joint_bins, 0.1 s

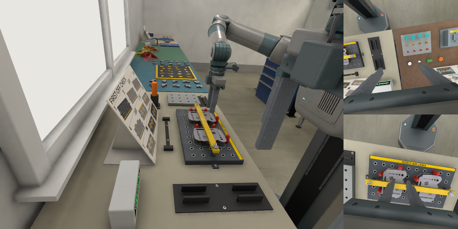R joints 110 42 -112 127 -83 74 -99, 479 -184 95, 0 1 -100, 0 100 1, 40. L joints 123 58 -101 92 108 -107 35, 570 431 313, 0 0 -100, 0 100 0, 128. Torso joints 688. Base. Camera 746 580 485, -9 -87 -49, -100 7 6

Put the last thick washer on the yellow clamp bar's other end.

130 141 126 130 127 131 118 79 128 128 128 128 128 128 128 255 128 128 128 128
